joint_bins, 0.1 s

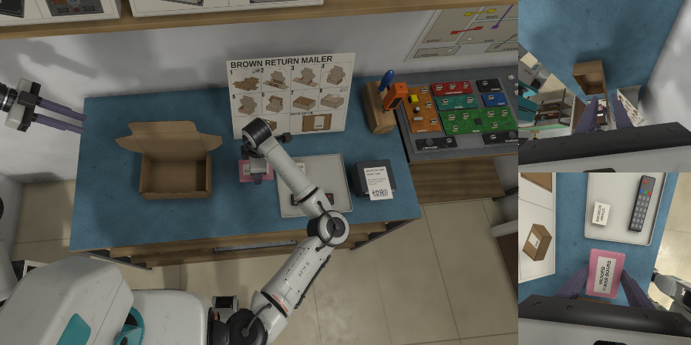R joints 78 45 -67 87 -99 104 -53, 519 -277 121, 0 0 -100, -100 -4 0, 74. L joints 99 27 -81 22 -53 104 -85, 615 234 276, -2 -71 -71, 100 -1 -3, 30. Torso joints 377. Base. Camera 122 -264 1141, 35 -2 -94, -3 -100 1

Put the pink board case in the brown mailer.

134 116 120 127 131 126 142 132 128 128 128 128 128 128 128 61 128 128 128 128
